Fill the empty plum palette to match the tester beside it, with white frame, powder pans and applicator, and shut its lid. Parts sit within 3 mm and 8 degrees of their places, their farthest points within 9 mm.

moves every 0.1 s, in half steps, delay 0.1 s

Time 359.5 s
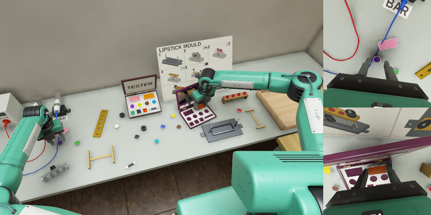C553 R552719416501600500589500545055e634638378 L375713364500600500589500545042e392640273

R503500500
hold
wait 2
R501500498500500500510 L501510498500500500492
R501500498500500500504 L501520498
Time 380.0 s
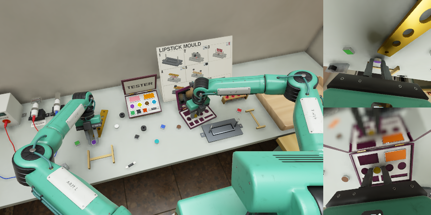C553 R544719402501600499589500546027e630638379 L417716362513579440598500521023e407642307

L503502497480500496500
L501502498485500496500
L501504498491500498500
hold
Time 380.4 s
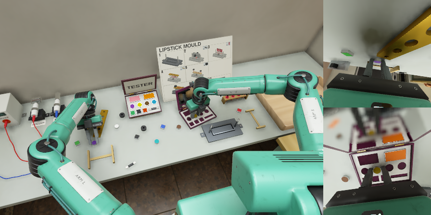C553 R544719402501600499589500546027e630638379 L417717363515571431598500521023e411645312

L503500497
hold
hold
R501484498
R498468496502500501515 L501502498500500500515
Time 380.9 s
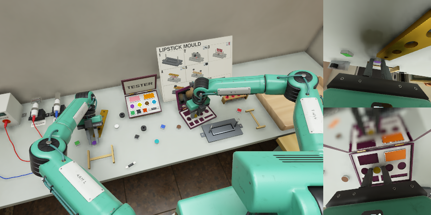C553 R544719402501600499589500546027e630637379 L417717362515571431598500521023e411645313

R486452488
R471448476
R448460459
R432476448 L503500497
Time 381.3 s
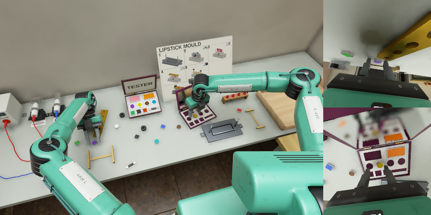C553 R539710399500600500589500546042e627633379 L417717362515571431598500521037e412645313

R427496444e431496507 L503498497503500503500
R434508448e431498505 L503494500507500504500
R453520460500502500500e448510503 L503492500515500504500e486482486
R468528473 L503490500522500505500e482474475
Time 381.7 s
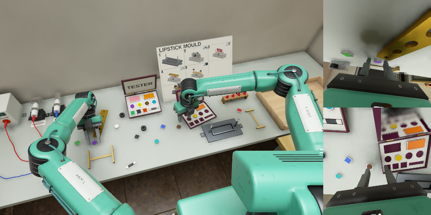C553 R524710388500600500589500546042e614632380 L417717363514573433598500521038e410643311

R483526486502500501500 L503488500527500505500
R495520493 L503492500529500506500
R501510498 L501494498530500507500
L501494498533500507500
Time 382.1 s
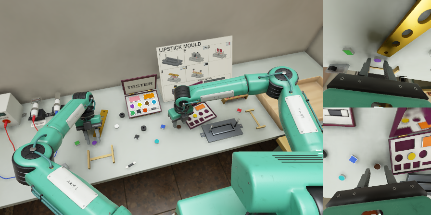C553 R521715386500600500589500546042e611635380 L417716363511585449598500521038e404638301

L501494498535500508500
L502492501536500507500
L503492500533500507500
L503492500532500506500
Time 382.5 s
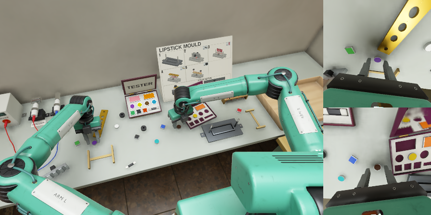C553 R521715386500600500589500546042e611635380 L417715363506596472598500521038e398636288

L504492501530500507500
L503492500529500506500
L503492500525500505500
L503494500519500503500
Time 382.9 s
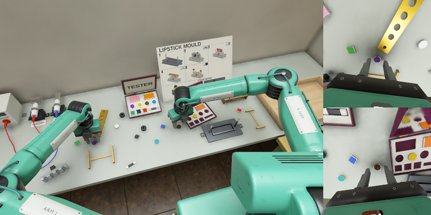C553 R521715386500600500589500546042e611635380 L417714363501600493598500521038e394636278

L503496500512500502500
hold
hold
hold
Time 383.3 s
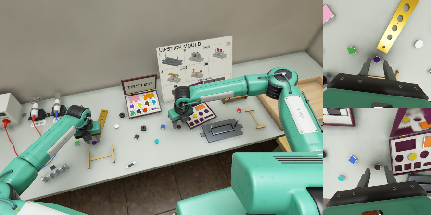C553 R521715386500600500589500546042e611635380 L417713363500600500598500521038e393637275

hold
R504510498500500500492
R503522500
R503524500
R503516500
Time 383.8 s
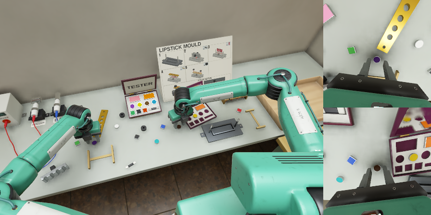C553 R521719386500600500589500546034e611637381 L417713363500600500598500521038e393637275

R504508498
R503502497
hold
R501498498500500500487
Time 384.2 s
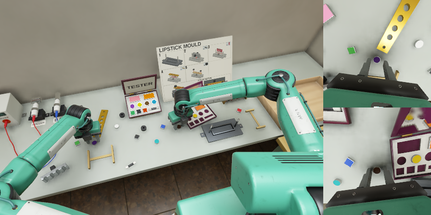C553 R521720386500600500589500546034e611638381 L417713363500600500598500521038e393637275

hold
hold
R501498498500500500497
hold
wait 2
